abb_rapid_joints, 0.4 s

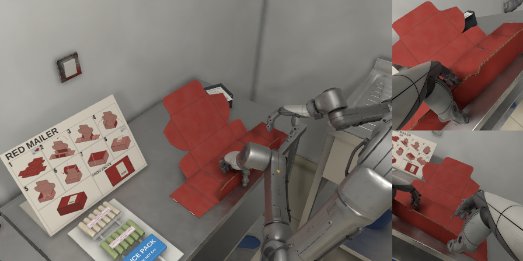R joints 4 45 -47 132 -4 -61 72, 472 -164 114, 15 30 -94, 99 1 17, 59, tips 12 13 134, 25 88 136, 7 89 135, -12 89 131. L joints 14 20 -49 109 5 -70 43, 516 36 20, -5 -10 -99, -95 31 2, 76, tips 11 -7 135, 25 -97 136, 7 -102 134, -11 -98 132. Torso joints 901. Base. Camera 68 854 1001, 48 -60 -64, -78 -62 1
T_ROB_R: MoveAbsJ [3.6,45.0,-47.3,132.2,-3.6,-61.2,72.1], vmax, fine, tool0;
T_ROB_R: g_MoveTo 59.5;
T_ROB_R: Set_thumb [12.4,12.9,134.3];
T_ROB_R: Set_index [25.0,88.4,135.6];
T_ROB_R: Set_middle [6.7,88.7,135.3];
T_ROB_R: Set_ring [-11.6,89.1,131.4];
T_ROB_L: MoveAbsJ [14.0,19.6,-49.3,108.5,4.6,-69.6,43.3], vmax, fine, tool0;
T_ROB_L: g_MoveTo 76.3;
T_ROB_L: Set_thumb [11.3,-6.6,135.2];
T_ROB_L: Set_index [24.9,-96.5,136.1];
T_ROB_L: Set_middle [6.8,-101.6,134.1];
T_ROB_L: Set_ring [-11.1,-97.7,131.8];
Set_torso [901.1];
Set_base [0.0,0.0,0.0];

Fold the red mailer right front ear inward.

T_ROB_R: MoveAbsJ [3.6,45.0,-47.3,132.2,-3.6,-61.3,72.0], vmax, fine, tool0;
T_ROB_R: Set_thumb [12.0,12.6,134.2];
T_ROB_R: Set_index [25.0,88.6,135.6];
T_ROB_R: Set_middle [6.6,89.1,135.3];
T_ROB_R: Set_ring [-11.6,89.3,131.4];
T_ROB_L: MoveAbsJ [14.3,19.5,-49.3,107.9,5.9,-70.3,43.1], vmax, fine, tool0;
T_ROB_L: g_MoveTo 77.7;
T_ROB_L: Set_thumb [10.5,-4.9,134.5];
T_ROB_L: Set_index [24.9,-96.9,135.3];
T_ROB_L: Set_middle [6.8,-99.6,135.0];
T_ROB_L: Set_ring [-11.1,-94.7,131.8];
Set_base [-0.1,0.0,0.0];
